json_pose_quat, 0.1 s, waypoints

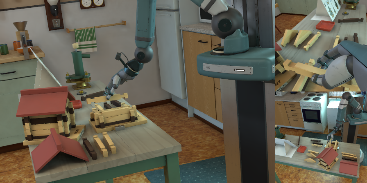R 324 -432 117, 67 -11 -74, -38 -90 -20, 12, tips 15 34 124, 24 60 125, 7 60 125. Base. Camera 1350 918 550, -64 -73 -24, -73 68 -11
{"arm": {"position": [0.324, -0.432, 0.117], "rotation": [0.024, -0.906, 0.217, -0.362], "gripper": 0.012, "thumb": [0.015, 0.034, 0.124], "index": [0.024, 0.060, 0.125], "middle": [0.007, 0.060, 0.125]}, "base": [0.000, 0.000, 0.000]}

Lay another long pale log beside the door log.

{"arm": {"position": [0.288, -0.457, 0.094], "rotation": [0.005, -0.894, 0.256, -0.367], "gripper": 0.000, "thumb": [0.016, 0.043, 0.121], "index": [0.023, 0.056, 0.124], "middle": [0.006, 0.055, 0.123]}}
